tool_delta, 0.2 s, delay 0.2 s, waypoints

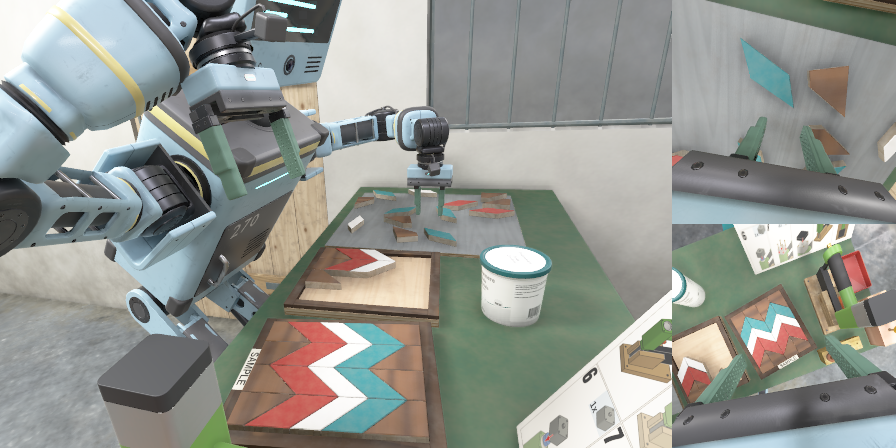R -87 112 453, 27 94 -21, -43 -8 -90, 110. L 225 374 1018, -1 100 -1, -94 -1 33, 47. Base. Camera 444, -3 36 93, 100 7 0

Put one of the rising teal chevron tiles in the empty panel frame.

R500500501501498500500 L416474504500500477500 B499500500
